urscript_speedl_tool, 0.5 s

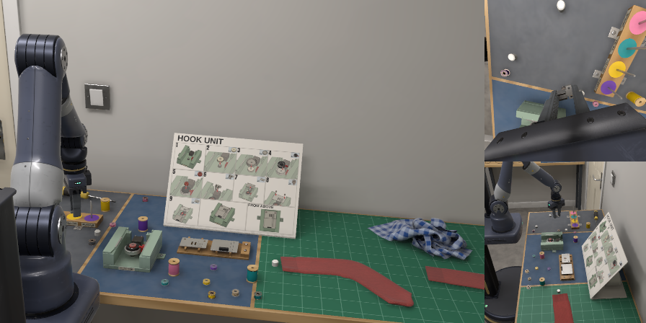R -436 702 1377, -1 100 0, -44 -1 90, 28. Base. Camera 814, 2 36 93, 100 -6 0

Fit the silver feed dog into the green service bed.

speedl(in_tool([-0.226, -0.130, 0.005, -0.01, -0.01, 0.80]), a=5)
rq_move(210)
set_base([0.000, 0.000, 0.000])
